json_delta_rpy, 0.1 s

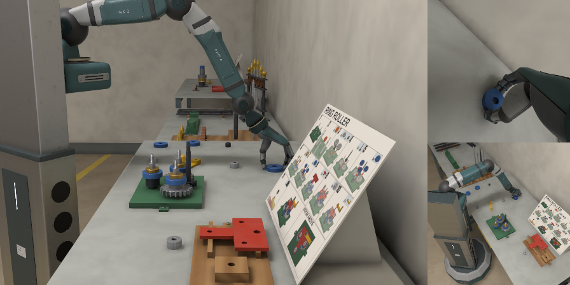R 456 -507 15, 0 0 -100, 60 -80 0, 49, tips 15 11 124, 24 75 125, 6 76 125. Base. Camera -822 -1212 437, 78 58 -23, 60 -80 1

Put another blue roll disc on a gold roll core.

{"arm": {"position": {"x": -1.9, "y": -0.3, "z": 10.0}, "grip": 0.35}}
